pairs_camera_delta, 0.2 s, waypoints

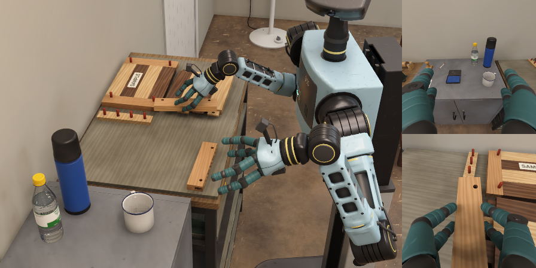R -66 -117 2013, -71 55 44, 3 -60 80, 38, tips 19 -27 131, 19 27 131, -19 29 131, -19 -29 131. L 54 67 1263, -91 21 36, 19 -56 80, 112, tips 19 66 131, 19 -66 131, -19 -66 131, -19 66 131. Base. Camera 1222, -1 -80 -60

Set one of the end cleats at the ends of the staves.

R: position x=+2 y=+14 z=-4 rotation rx=+0.1 ry=+7.6 rz=+5.7 grip=+1 thumb thumb_x=+0 thumb_y=+0 thumb_z=+0 index index_x=+0 index_y=+0 index_z=+0 middle middle_x=+0 middle_y=-39 middle_z=-16 ring ring_x=+0 ring_y=+39 ring_z=-17 | L: position x=+0 y=+0 z=+0 rotation rx=+0.0 ry=+0.0 rz=+0.1 | base forward=+0 left=+0 turn_left=+0.0
